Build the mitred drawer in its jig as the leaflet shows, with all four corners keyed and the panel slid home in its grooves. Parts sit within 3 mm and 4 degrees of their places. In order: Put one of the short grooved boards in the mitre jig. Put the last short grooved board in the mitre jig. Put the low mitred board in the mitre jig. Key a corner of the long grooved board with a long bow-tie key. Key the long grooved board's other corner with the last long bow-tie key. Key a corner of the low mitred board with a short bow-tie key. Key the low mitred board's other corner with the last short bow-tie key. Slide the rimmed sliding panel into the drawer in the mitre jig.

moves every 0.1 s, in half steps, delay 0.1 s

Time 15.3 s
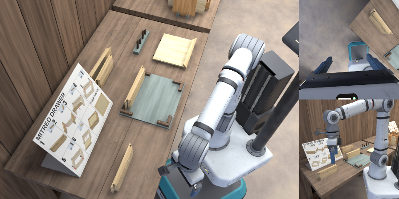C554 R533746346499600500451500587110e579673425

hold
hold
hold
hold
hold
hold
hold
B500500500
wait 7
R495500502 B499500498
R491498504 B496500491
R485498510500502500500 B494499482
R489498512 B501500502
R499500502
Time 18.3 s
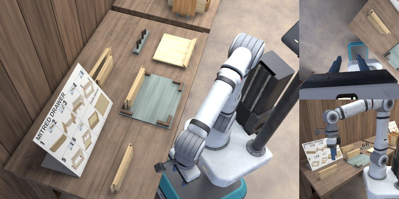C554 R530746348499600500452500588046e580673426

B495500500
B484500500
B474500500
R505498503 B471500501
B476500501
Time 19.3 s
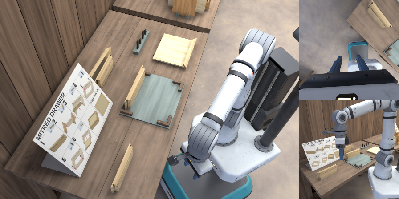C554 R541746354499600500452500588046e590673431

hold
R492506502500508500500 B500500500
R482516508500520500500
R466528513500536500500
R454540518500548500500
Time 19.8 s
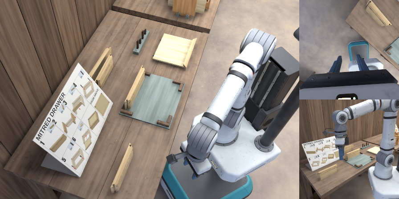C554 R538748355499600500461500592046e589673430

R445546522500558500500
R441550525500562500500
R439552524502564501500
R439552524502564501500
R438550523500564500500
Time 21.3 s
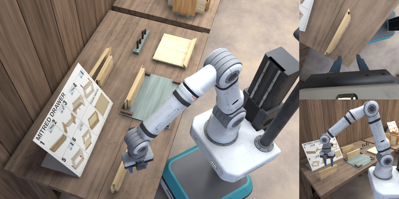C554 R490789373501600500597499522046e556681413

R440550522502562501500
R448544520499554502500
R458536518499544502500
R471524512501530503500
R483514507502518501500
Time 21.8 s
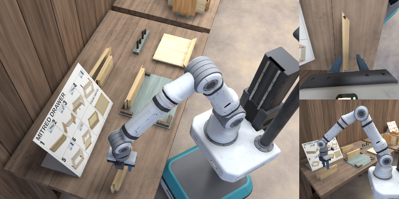C554 R477800379500600500596499474046e544688411

R494506503500508500500
hold
R500498500
hold
hold
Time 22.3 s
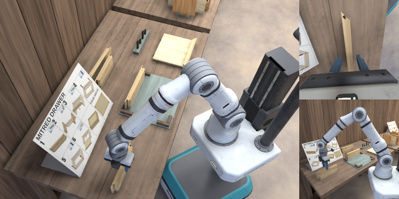C554 R475802379500600500595500468046e543688411

hold
R501518498
R501538498
R499548497
R501542498
R501524498
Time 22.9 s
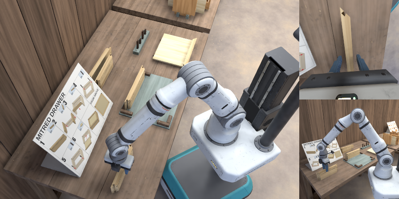C554 R475809379500600500595500468046e539691409

hold
hold
R502498501500500500460
R500500500500500500460
R500500500500500500460
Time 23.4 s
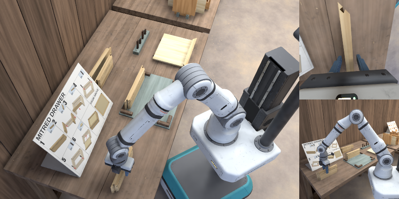C554 R475811379500600500595500468042e538692408

R500500500500500500463
hold
hold
hold
hold
R504476509500496500500
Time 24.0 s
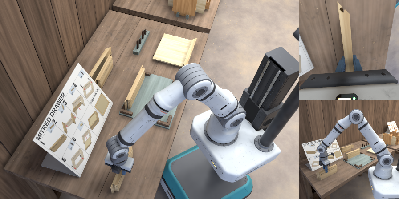C554 R475811378500600500595500468022e538692408

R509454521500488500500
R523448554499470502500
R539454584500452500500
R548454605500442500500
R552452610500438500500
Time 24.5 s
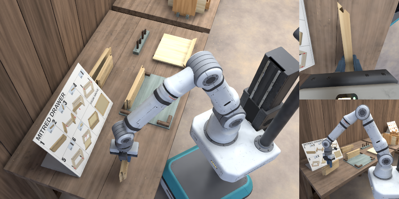C554 R482800395500600499600500500022e551682419

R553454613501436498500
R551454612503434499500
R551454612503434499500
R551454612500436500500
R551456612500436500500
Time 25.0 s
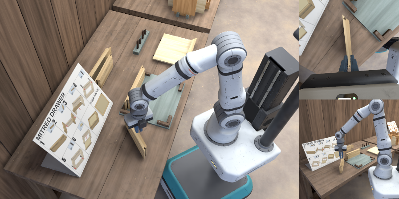C554 R494789421500600500586501551004e567676430

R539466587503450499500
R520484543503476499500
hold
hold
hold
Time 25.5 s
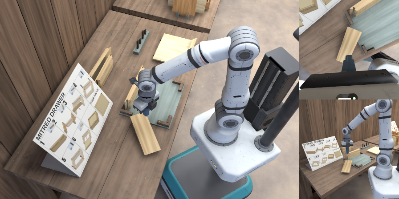C554 R501783436500600500568500573000e578673434

R500500500500500500500
R500500500500498500540
R501502498496490498540
R503504495496480495540
R505510491494464490540
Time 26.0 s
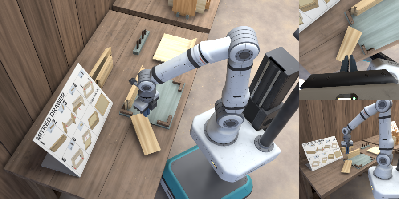C554 R501784435501600498565501576008e578674434

R507512488491450486540
R507514488491442484540
R508514489492440482540
R508514489494438481540
R510516490494438481540
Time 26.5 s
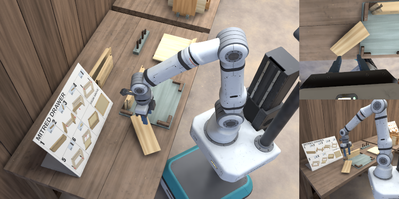C554 R503787432518598497516500599058e568675433

R509516491497438480540
R509514491501440480535
R508514493503440481500
R507514495505438482500
R506514497508438481500
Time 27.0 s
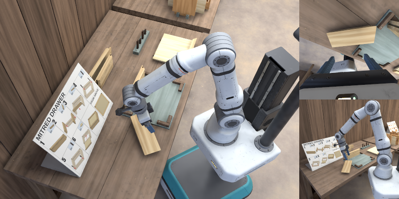C554 R505791430533593513460501592102e558679430

R505514496509440482500
R505514496511440483500
R505512496512438486500
R503514495516438488500
R501516494517440489500
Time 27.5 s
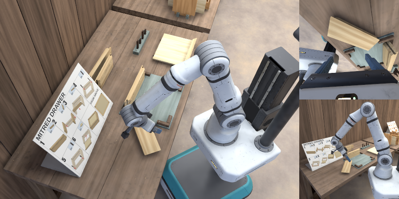C554 R506795429531585543417502556102e553681422

R498520492516440491500
R499522490517438493500
R501528482518438496500
R501536473520440497500
R502546467519440499500
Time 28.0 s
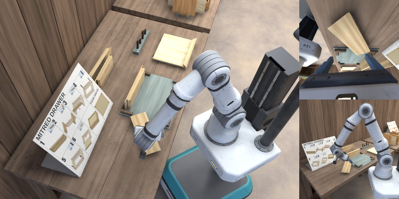C554 R506802424504574567400502503102e551684411

R502552462518442501500
R503544465514452503500
R504534472510464503500
R503518486504480502500
R500506496502494501500
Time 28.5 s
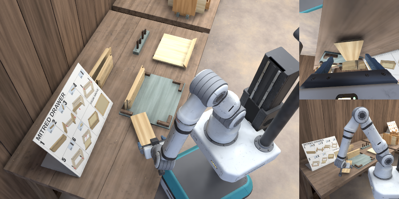C554 R507812417476566571406503466102e550688399

hold
hold
R499514497
R497528494
R497534494
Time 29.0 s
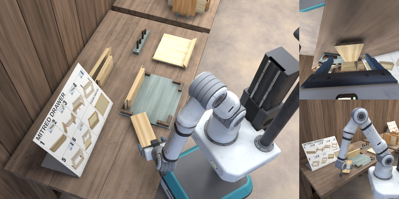C554 R506815416475565572406502466102e547691396

R499530497
R502528501
R500526500
R500516500
R500506500498500499500
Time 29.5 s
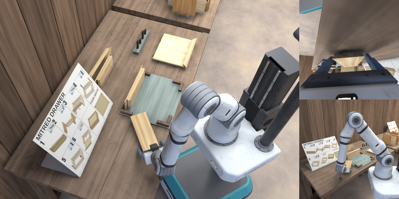C554 R506822415476565572406502466102e542696392

hold
R500498500500500500460
R500498500500500500460
R500500500500500500460
R501500503500500500460
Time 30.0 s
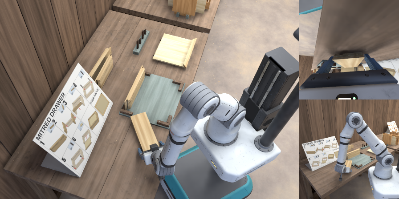C554 R506822415476566571406502466088e542696392

R500500500500500500460
R500498500500500500460
R500500500500500500490
R500500500500500500490
R500500500500500500490
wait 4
R505476496499498497500
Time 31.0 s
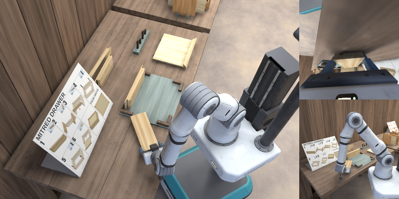C554 R506823416476566571406502466080e542696392

R509454487499496493500
R524446468499492481500
R535452448498488470500
R539460444498484462500
R538468450501482460500
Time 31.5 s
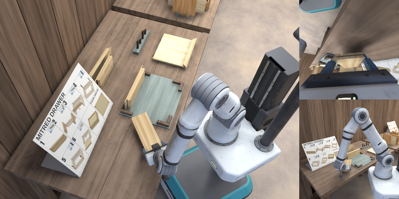C554 R512812407482571568410517459080e554687397

R532474458505482457500
R525478466508482456500
R523482474512480457500
R521482477516480458500
R518482480518482462500
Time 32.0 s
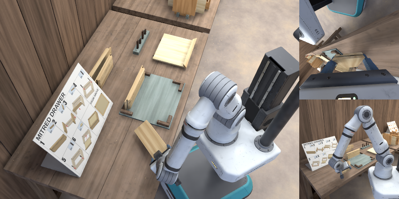C554 R519806398498570571433552447080e556688394

R516482483520482463500
R515482485524482463500
R514482487526480464500
R512484486529480468500
R511484488531480471500
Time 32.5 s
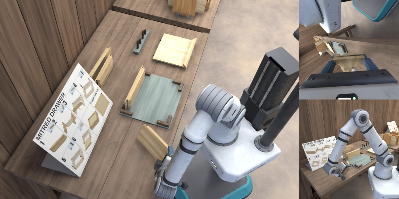C554 R523801394505553585464580452080e553694384

R509486487535482473500
R509488487536482476500
R509494487537480477500
R508500486540480481500
R506518485540480485500
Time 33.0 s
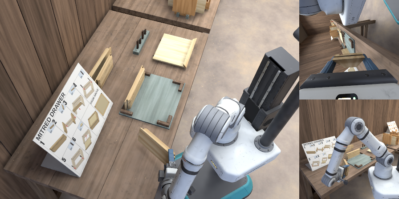C554 R526798390499526597489596474080e552703373

R506538485538480489500
R506552489524488493500
R502554496511494497500
R501534503
hold
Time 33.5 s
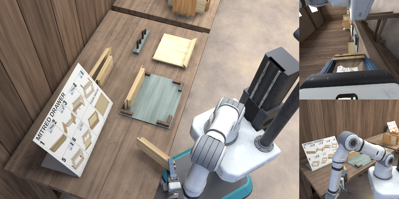C554 R527809387487500599500600500080e550723357

hold
R500498500
R500500500502500501500
R501510498
R504520497
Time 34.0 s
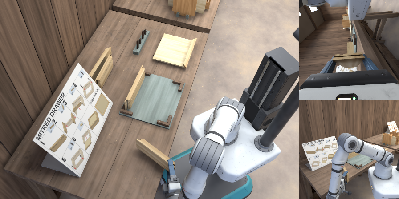C554 R527810387487500599500600500080e550723356

R504522497502500501500
R503516499
R502512501
R500510500
hold
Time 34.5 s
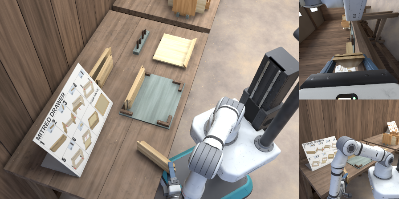C554 R528815387487500599500600500080e549728354

hold
R500502500498500499518
hold
hold
R500502500
hold
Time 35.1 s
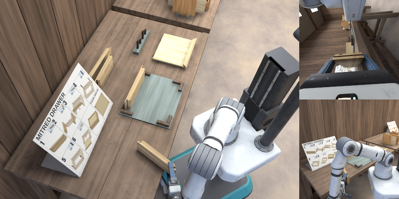C554 R528816387487500599500600500096e549728354

hold
R499500497
R503498481
R507496463
R507496454
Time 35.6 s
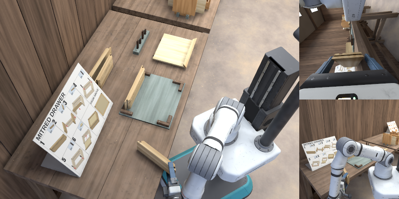C554 R528815384487500599500600500098e551728353

R505498457
R503500474
R500500491
hold
hold
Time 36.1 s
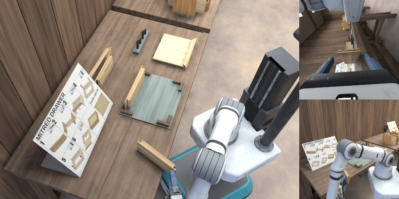C554 R529815377487500599500600500098e552730351

R500470500500500500460
R501440498497502501460
R504426488484518500460
R504428475471534498460
R505434473466546500464
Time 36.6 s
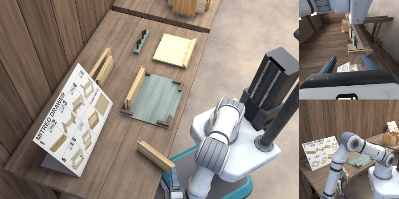C554 R530801374499511599500599489073e553716360

R509444480469552504500
R509454487471556507500
R509460491475558509500
R509468496478558511500
R507472499481558510500
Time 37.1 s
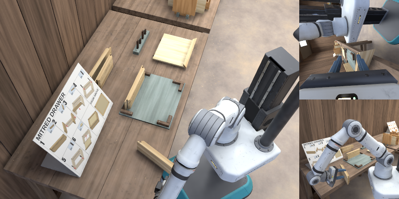C554 R532789371544537582482593468046e547703376

R504476500483560511500
R504478502485560515500
R504482502487560516500
R503484504489560517500
R499486506491560518500
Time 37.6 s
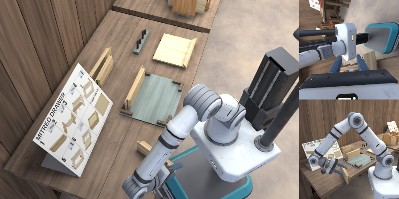C554 R533784372573554542453584473046e545693394

R498486508492558519500
R495488509494558520500
R492490511497560519500
R489492517500560521500
R486494522502558522500
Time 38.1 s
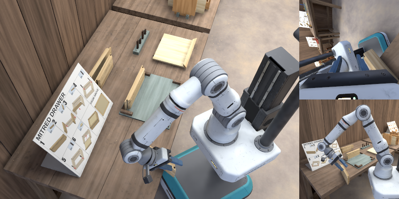C554 R531781375573568498432573502046e552683411

R482500529504558522500
R479506534506558523500
R477514535510556524500
R477520535513556523500
R478524529515556519500
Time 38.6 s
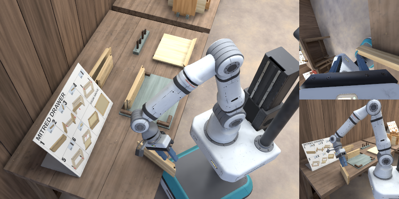C554 R526784383548583470430556544046e565676424

R480524524516558517500
R484522517518558517500
R487520516519558515500
R488520514518558512500
R489520512519558510500
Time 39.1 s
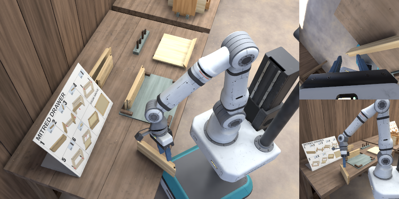C554 R521790388517592466459538583046e577674429

R490518510521558507500
R493518510520558504500
R494518511521558502500
R496518512520560501500
R497516510521560500500
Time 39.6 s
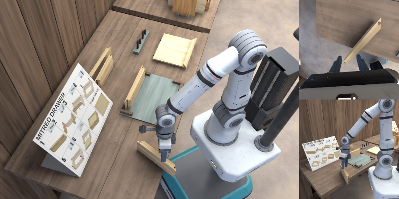C554 R519795391499598480508520598046e582673429

R497518510521560495500
R498520508520560493500
R500520509518558492500
R502520508513548493500
R502518505510536494500
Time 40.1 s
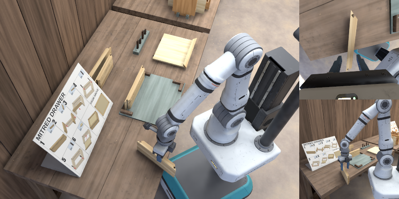C554 R519800393498600498556503583046e576674425

R501512503
R500504500503506499500
hold
hold
R500520500
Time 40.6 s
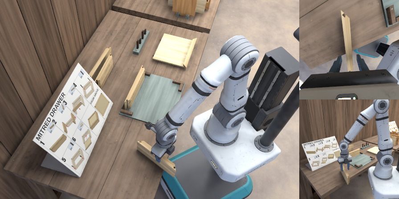C554 R519801393500600501563500578046e574675424

R499538502498502499500
R498546504
R498540504
R501524503
R500510500
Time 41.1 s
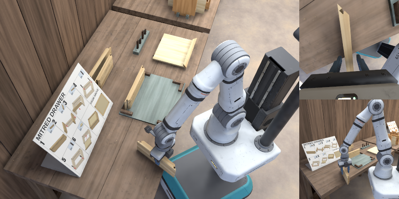C554 R519811394501600500563500577046e566677420

hold
R500498500500500500460
R500498500500500500460
R500500500499500502460
R500500500500500500460
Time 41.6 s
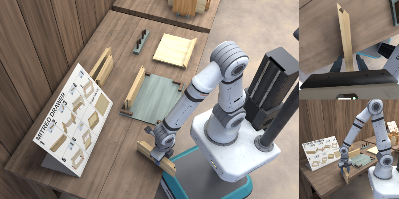C554 R519811394500600500563500577035e566677420

R500500500500500500465
hold
hold
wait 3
R499480511
R497462526
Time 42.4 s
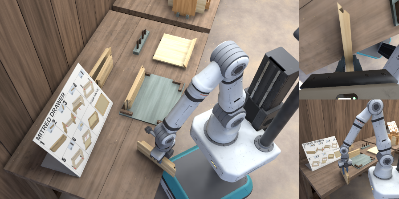C554 R519811394500600500563500577022e567676421

R494462558
R488476585
R485484603502496501500
R487486613502492501500
R488484616502486501500
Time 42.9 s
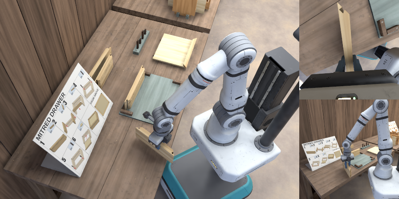C554 R516804411500600499563501578022e574674428

R485484617502480501500
R483484616502472501500
R484486614503470499500
R485488608503470499500
R486490597502472501500
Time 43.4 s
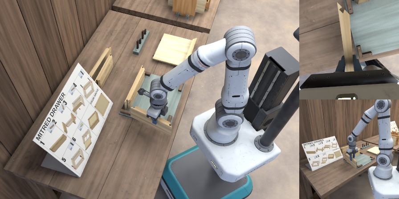C554 R512800444500600499544501590022e575674436

R492504570502480501500
R496520541502488501500
R495518518
hold
R500498500
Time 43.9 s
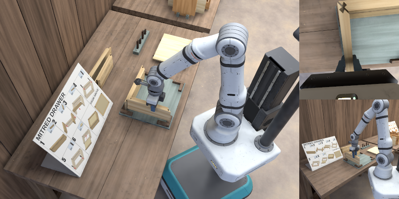C554 R510802457500600500532500595022e571675439

hold
R497500501
R489504503
R482508504
R485512503
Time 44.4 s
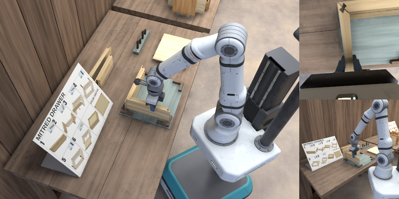C554 R510802457500600500532500595022e570675440

R492514502
R497514501
R498516499
R500518500
R500516500
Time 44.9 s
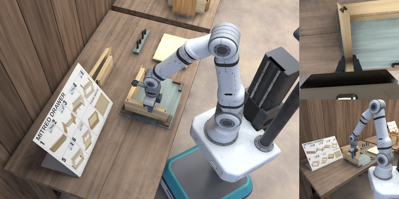C554 R507807458500600500532500595022e564677441

R500510500
R500502500
hold
hold
R500500500500500500510
R500500500500500500508
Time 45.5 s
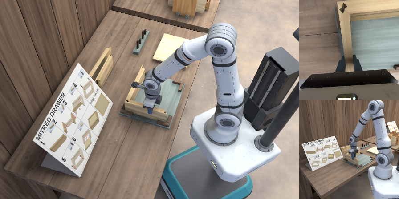C554 R507809458500600500532500595022e562677442

hold
hold
hold
hold
R500470500
R499440502
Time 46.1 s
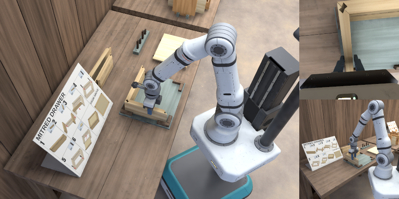C554 R507807458500600500532500595030e564677441

R496414503500502500500
R488406509500508500516
R465430531500524500500
R444464554500538500500
R423496572499550497500
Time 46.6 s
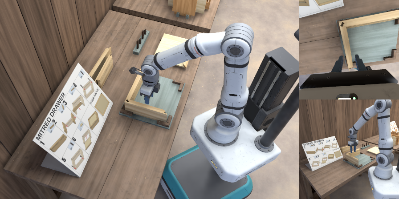C554 R501788464499600500546500589046e572675440

R414510579501558498500
R412516582500562500500
R411516586500562500500
R411518586502562501500
R410518583502562501500
